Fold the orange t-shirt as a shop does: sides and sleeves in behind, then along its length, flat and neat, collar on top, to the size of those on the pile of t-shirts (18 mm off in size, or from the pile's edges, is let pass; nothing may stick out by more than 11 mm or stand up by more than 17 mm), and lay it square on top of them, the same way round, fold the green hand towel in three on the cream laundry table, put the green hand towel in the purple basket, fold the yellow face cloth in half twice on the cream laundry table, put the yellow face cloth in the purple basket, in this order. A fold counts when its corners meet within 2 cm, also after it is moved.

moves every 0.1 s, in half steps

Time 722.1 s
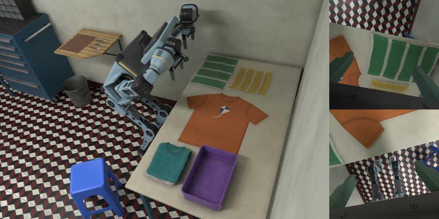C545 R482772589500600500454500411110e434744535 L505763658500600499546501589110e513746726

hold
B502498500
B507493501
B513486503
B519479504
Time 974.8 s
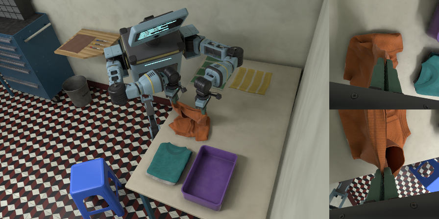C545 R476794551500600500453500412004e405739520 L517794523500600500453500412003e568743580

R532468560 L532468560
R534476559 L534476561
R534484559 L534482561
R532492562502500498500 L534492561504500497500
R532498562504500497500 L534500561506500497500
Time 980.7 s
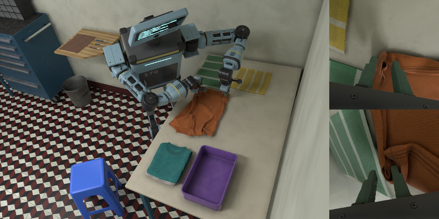C545 R520831623532572562466570437028e437786547 L562831597511597520455523414028e590752650

R498488498 L498488498
R497474494500500500503 L497474494500500500503
R494462489 L494460489
R491454483498500500500 L491454485
R486454476492500503500 L486454478498500500500
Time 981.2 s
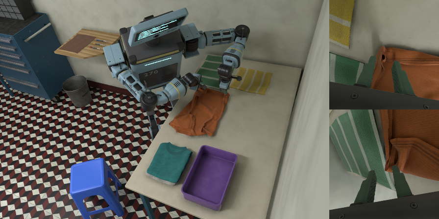C545 R518822620532573561466569436031e436782543 L560822594511597520455523414031e590751649

R483454468487500506500 L483454468496500503500
R477456461483500509500 L477456459494500503500
R472460454482500511504 L474460454494500503503e505488457
R470468452484500511500 L472468452496500503500e504488449
R472474454485500509500 L472474452496500503500
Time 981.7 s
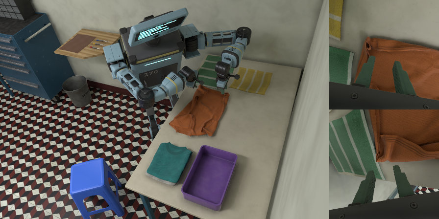C545 R511812609526584548461555426035e435768536 L554811582508598516454517413034e591749639

R475482461489500506500 L475484459496500503500
R481488471492500503500 L483490470
R491496485496498503500 L491496483
hold
R500500500
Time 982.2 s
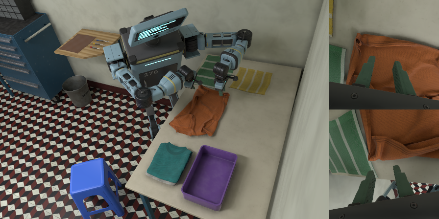C545 R508809603523587544460550423035e432764533 L550809577507599514454516413034e590749631

hold
R498500498 L498500498
R492502487496500501500 L492502489498500500500
R482506475494500503500 L486504478
R469510458493500505500 L476506463498500502500
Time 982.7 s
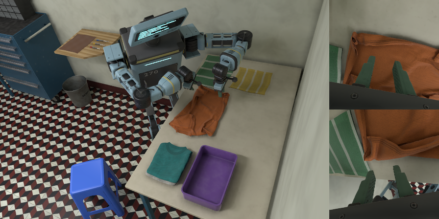C545 R505810599522588542459547422035e430763532 L548810573507599513454515412034e590749629

R460512444489500506503 L468508453496500503497
R453514433487500506500 L460510444494500503500
R448514428485500509500 L457510438494500503495
R445514426485500509500 L455510436494500503500
R445516426485500509500 L455510436494500503500
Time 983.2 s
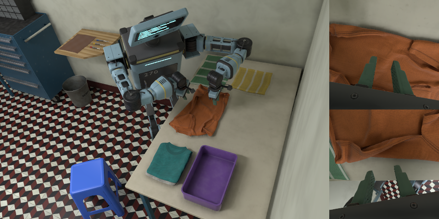C545 R492814580516594530456534417038e418759524 L537813557504600509454510412028e586751611

R445516426485500509500 L457512436494500503500e473502434
R448514428485500509503 L457512436494500503496
R447514426485500509500e449476484 L457510436494500503500
R445516426485500509500 L455510436494500503500
R447514424485500509500 L455510436494500503500
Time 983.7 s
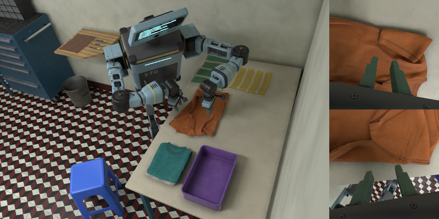C545 R477819560509598516454519413041e403754519 L526816539502600504453505412024e578752594

R447514426485500509500 L457510438494500503497
R453512433487500508500 L460508442494500503500
R456512442487500508500 L465508449
R466510453491500506500 L473508460496500501500
R476506467494500503500 L481506473496500501500
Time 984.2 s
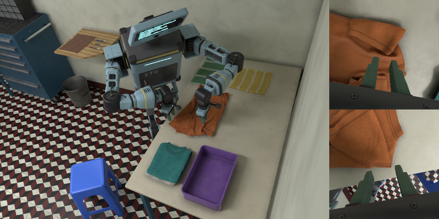C545 R466822543503600506454507412041e392752518 L517818526500600501453501412021e569755582

R487504482 L490502486
R497500494498500500500
hold
R500500502
hold
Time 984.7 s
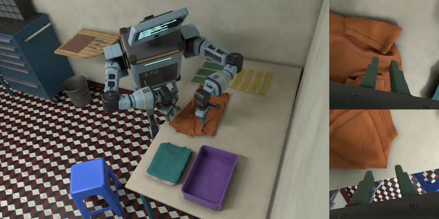C545 R465822542503600505454505411041e390751518 L516818524500600500453500412021e567755580

R500504502 L497504505
R500510502 L493508509500500500497
R499516504 L490514516
R499520504 L487520518
R499524506 L485524521
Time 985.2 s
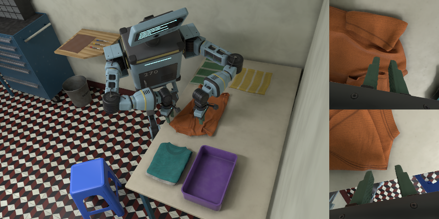C545 R465826543503600505454505412041e390753518 L513822528500600500453500412018e568757581

R499526504502500500500 L485526519
R499528504 L488528514
R498528502 L491532510500500500497
R500530500e500510500 L493532507
R500532500 L494532503
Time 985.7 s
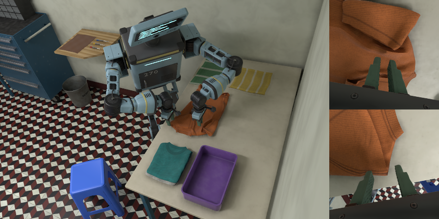C545 R464834544503600506454506412041e391758518 L510830531500600500453500412015e567761581

R500530500 L496532501e496510499
R500526500 L498530500e496508499
R500520500 L498522500
R500516500 L498516500
L500508500
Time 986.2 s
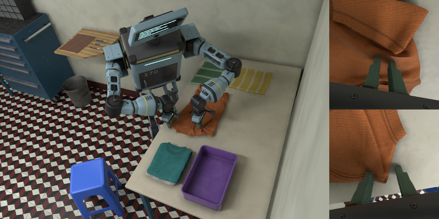C545 R464839544503600506454507412041e392761519 L510836531500600500453500412015e566764580

R500504500
hold
hold
R500504500500502500497
R500504500500502500492
R500504500
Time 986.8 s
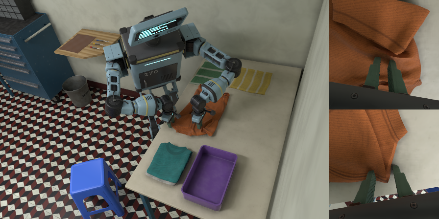C545 R465839544503600506453507412033e391761519 L510836531500600500453500412015e566764581

R500504500498500500495
hold
R498504500498500502495
hold
R498504498498500502495
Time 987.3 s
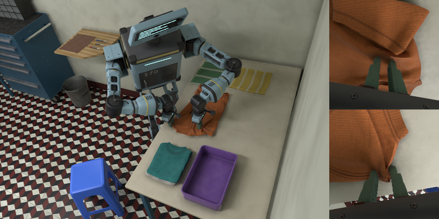C545 R465839544503600506453506412019e392761519 L510836531500600500453500412015e566764581

R498504500
R498504500498500502495
hold
R498506498498500500495
hold
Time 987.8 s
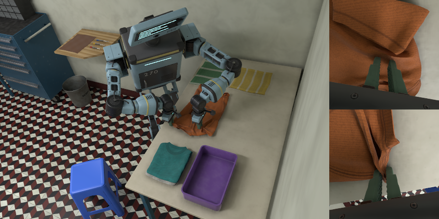C545 R465839544503600505454505412010e392761519 L510836531500600500453500412015e566764580

hold
R498506498500500502497
hold
hold
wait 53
L510502496
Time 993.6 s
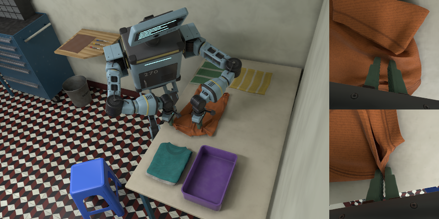C545 R465839544503600505454505412006e392761519 L510836531500600500453500412015e566764580

L517502491
L526502486
L534502482
L541502479
L545502476
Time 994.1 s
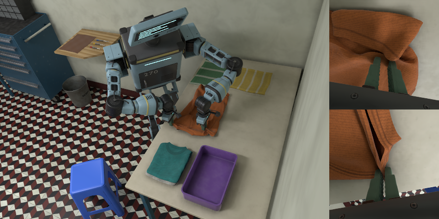C545 R465839544503600505454505412006e392761519 L518837528500600500453500412015e568764582

L547502478
L545500478
L545500478
L547500478
L549500480
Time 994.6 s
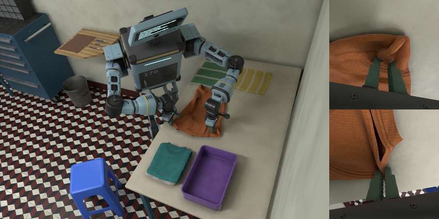C545 R465839544503600505454505412006e392761519 L530837522500600500453500412015e570763585

L551500477
L553500475
L553498477500500502503
L538496484
L520490487500500500504
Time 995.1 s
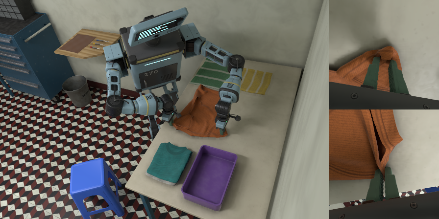C545 R465839544503600505454505412006e392761519 L544836517499600500453500412018e571763586

L499474482
L486458478500500498505
L478456477e486474478
L474462478500500500507
L469470483502500500500
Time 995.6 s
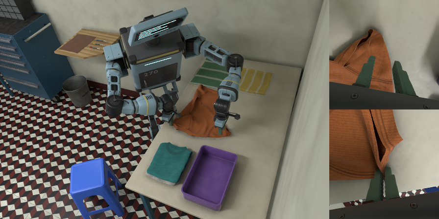C545 R465839544503600505454505412006e392761519 L540827511500600500453500412034e568758581

L462476492506500497505
L457482497506500497500
L458488501504500497503
L464492504
L474496504502500500500
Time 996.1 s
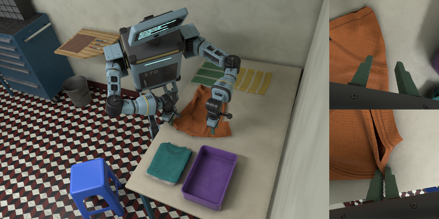C545 R465839544503600505454505412006e392761519 L530822510502600504453504412042e563756576

L486498500502500500500
L496500499
hold
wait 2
L500502500
L496506501500498500500
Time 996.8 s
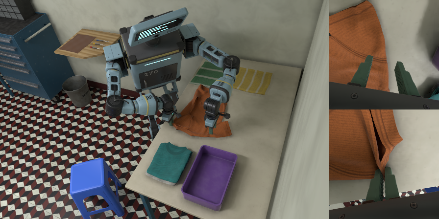C545 R465839544503600505454505412006e392761519 L528822510502600504453505412042e562756575

L494512501500494500500
L490520502500490500500
L488528504500486500500
L488534504502484500500
L490536504502484500500
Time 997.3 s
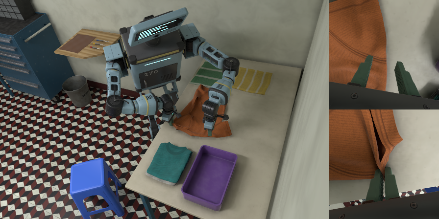C545 R465839544503600505454505412006e392761519 L526828511502600505463505407042e561759575

L492536501500484500500
L494536501500484500500
L496534501500490500500
L498532500
L498524500
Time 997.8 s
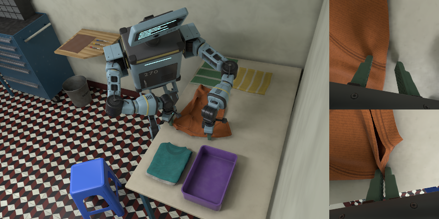C545 R465839544503600505454505412006e392761519 L524837512501600505473505404042e559764574

L498516500
L500510500
hold
hold
L502504500500500500495
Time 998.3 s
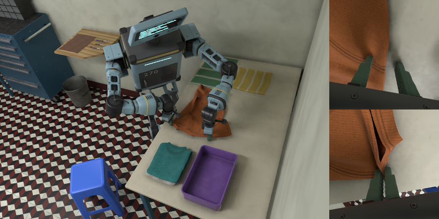C545 R465839544503600505454505412006e392761519 L524839512501600505472505404040e559765574

hold
hold
hold
L500504500500500500495
hold
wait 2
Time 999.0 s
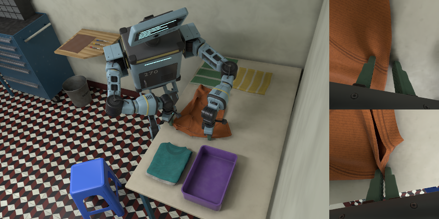C545 R465839544503600505454505412006e392761519 L524839512501600505472505404033e559765574

L500504500500500500494
hold
hold
hold
L500504500500500500495
hold
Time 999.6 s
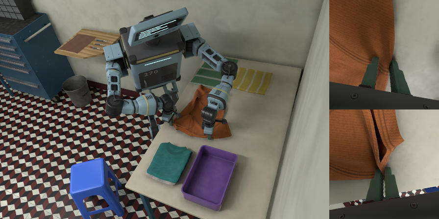C545 R465839544503600505454505412006e392761519 L524839512502600505473505404022e559765574

L500504498500500500495
hold
hold
hold
L502504500500500500495
hold
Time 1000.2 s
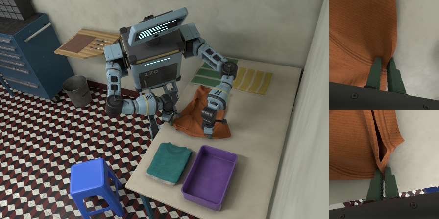C545 R465839544503600505454505412006e392761519 L524839512502600505473505404012e559765574

hold
hold
L500504498500500500494
L500504498500500500494
hold
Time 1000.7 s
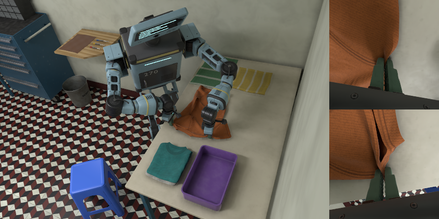C545 R465839544503600505454505412006e392761519 L524839512502600505473505404004e558765574

hold
hold
hold
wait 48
R500494500 L502494502498504500500
R502482502498500502500 L504482501498508502500
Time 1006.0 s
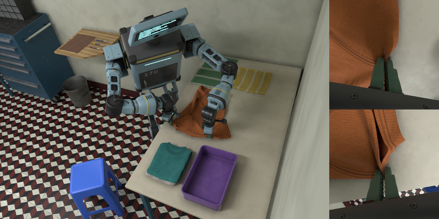C545 R465838544502600504454505412005e392760519 L524838512502600504471505404004e559765574

R505466503496500503500 L507464503498510502500
R507454505 L509452505496512501500
R507444505496500503500 L511442504496516501500
R509440505496500503500 L511440504496518503500
R511438502494498503500 L512438502494516503500e522464513
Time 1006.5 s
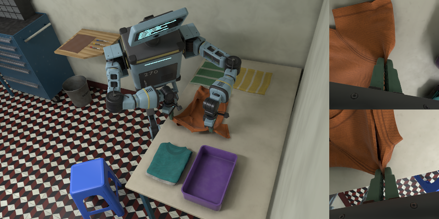C545 R467824545500600501454501411005e395753518 L527824513500600501458501409004e564759578

R510438500494498503500 L512440500494514503500
R510438498492500503500 L512438498492508503500
R511438494491500506500 L513438496492502503500
R515440493491500506500e525452506 L517438495491500506500
R517440493491500506500e526452508 L517440495491498506500
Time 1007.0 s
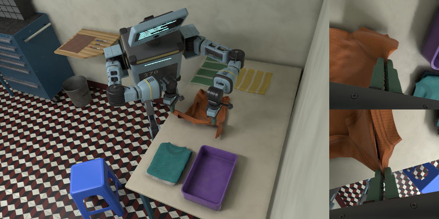C545 R470807544497600493454492412005e400741519 L531807512496600493454492412004e570750582

R517438493491498506500e526454510 L519438493491498506500
R517438491491498506500 L517438493491500506500
R516438489491500506500 L517438491491500506500
R516438489491500506500 L517440491490500504500
R517440491491500506500 L516440489490500504500
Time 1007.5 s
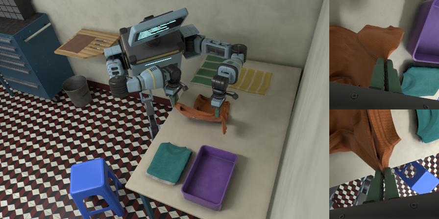C545 R475790542492598484455482412005e407730522 L535790510492598484455482412004e573744587

R516440489490500504500 L516438489491500506500
R514438488489498506500 L514438488489498506500
R512438484487498506500 L512440486487498506500
R512438484487498506500e516444526 L512440486487498506500
R509438482487500506500e513432532 L514438484487498506500
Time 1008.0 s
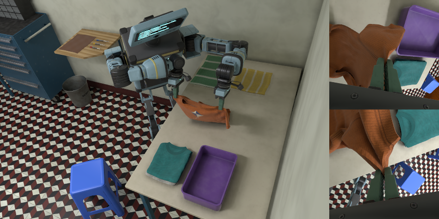C545 R479772538487595473458470414005e412718527 L539773506487595473458470415004e575739590

R509438480485500507500e513440532 L511436482487500506500
R509438478487498508500e512458526 L509438480487500508500
R508438476487498508500e511458529 L507440479487498508500
R506438477487500506500e508446537 L507438479485498507500
R505438479485500507500e506452536 L505438481485500507500
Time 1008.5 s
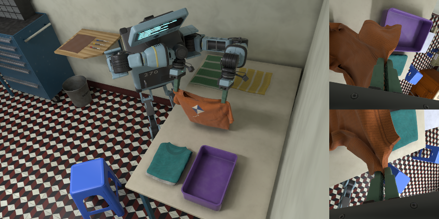C545 R481755531481590461461456419005e415703536 L541756501481590461461456419004e575734590

R502438477485498507500e507464529 L505436481485500507500
R500438478487498506500 L505438479487498506500
R500438478487500506500 L502440477487498506500
R500438476485500507500 L498438476487500506500
R498438474485500509500 L498438476485500507500
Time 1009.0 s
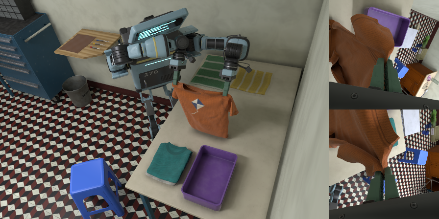C545 R481738525476583449464444425005e417695543 L542738495476583449464444425004e572729588

R495440472487500508500 L496438474485500507500
R495440472487500506500 L493440471487500506500
R494444475487500506500 L493446471487500506500
R492450477487500506500 L492450475489500506500
R495462481490500504500e501498504 L495462483491500506500e487480494
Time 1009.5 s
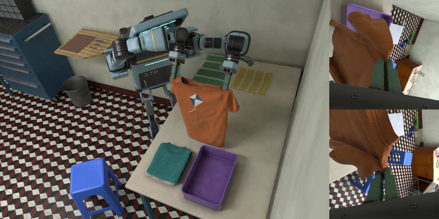C545 R479723518471574440468433433005e418691548 L540723488471575440468434433004e568724584

R496472487492500503500e502504498 L496472487492500503500
R497488492 L499486492
R500496498
hold
hold
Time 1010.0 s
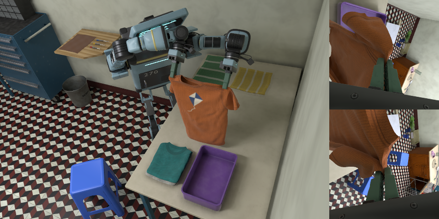C545 R479721517470573438469432434005e418691548 L540721486471573438468432434004e566722584

hold
hold
hold
hold
hold
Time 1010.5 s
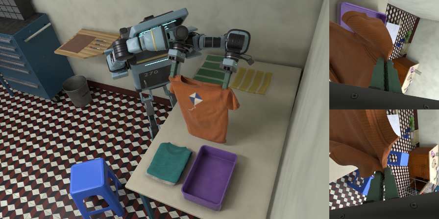C545 R479721517470573438469431434005e418691548 L540721486471573438468432434004e566722584

hold
hold
hold
hold
hold
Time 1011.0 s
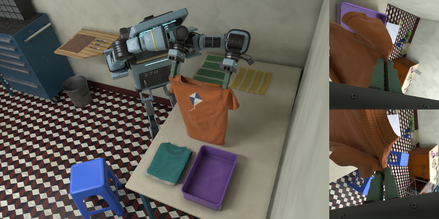C545 R479721517470573438469431434005e418691548 L540721486471573438468432434004e566722584

hold
hold
hold
hold
hold
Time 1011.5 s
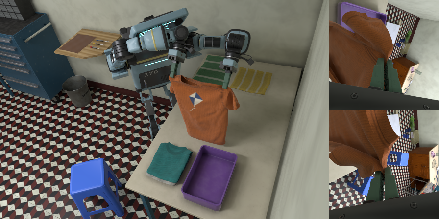C545 R479721517470573438469431434005e418691548 L540721486471573438468432434004e566722584

hold
hold
hold
hold
hold
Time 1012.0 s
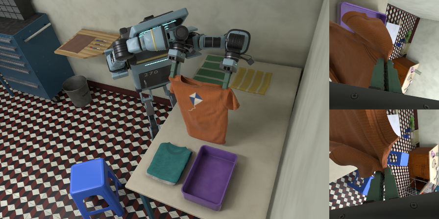C545 R479721517470573438469432434005e418691548 L540721486471573438468432434004e566722584

hold
hold
hold
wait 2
R502504498 L501504496
R501508494 L501512494
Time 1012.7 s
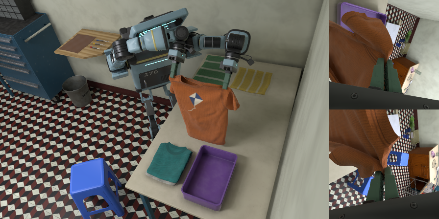C545 R479721516470573438469431434005e418691548 L540721486471573438468432434004e566722584

R500514490502500500500 L500520490
R500518488 L500524488502500500500
R498522488502500498500 L498526488
R496524490 L496528490
R497526492 L497532494502500500500
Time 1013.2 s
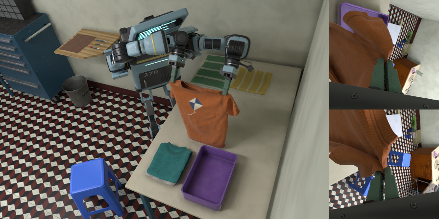C545 R479727513471574439468433433005e417693545 L540728483471574439468433433004e566725583

R497526496502500500500 L497534496
R494528499 L494534499
R490530502502500500500 L490534504502500498500
R487524506502500498500 L487526506
R481516509 L483516509502500500500
